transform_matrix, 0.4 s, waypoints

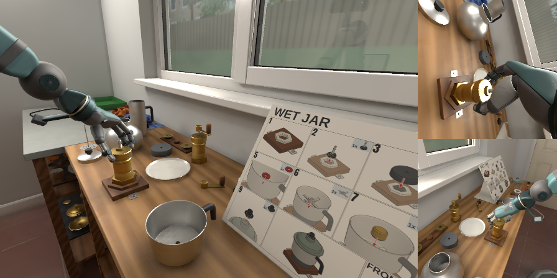R 562 74 906, 22 -30 -93, 82 57 1, 60, tips 14 9 124, 24 85 125, 6 84 125. Base. Camera 398 -480 1152, 62 70 -36, 75 -66 2
matrix: -0.526 0.823 0.215 0.562 0.768 0.568 -0.296 0.074 -0.366 0.009 -0.931 0.906; gripper: 0.060; thumb: 0.014 0.009 0.124; index: 0.024 0.085 0.125; middle: 0.006 0.084 0.125
base: 0.000 0.000 0.000

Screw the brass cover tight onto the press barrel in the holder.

matrix: -0.605 0.677 0.418 0.560 0.558 0.736 -0.384 0.075 -0.568 0.001 -0.823 0.906; gripper: 0.040; thumb: 0.015 0.014 0.124; index: 0.024 0.080 0.125; middle: 0.006 0.079 0.125
